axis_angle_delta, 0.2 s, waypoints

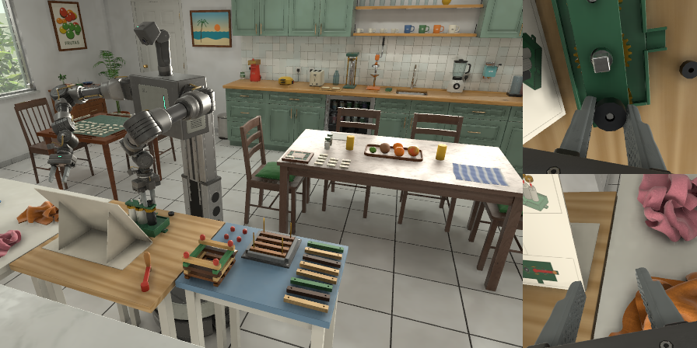R 531 -253 208, 58 40 -70, 57 -82 0, 52. L 340 158 140, 0 0 -100, -100 7 0, 29. Base. Camera 1134 1396 880, -73 -56 -40, -61 79 -1

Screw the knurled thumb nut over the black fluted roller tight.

right position: 0.0 0.0 0.0
left position: -0.1 -0.1 0.1; rotation: 0.00 -0.02 -1.00 31.0; gripper: 0.0
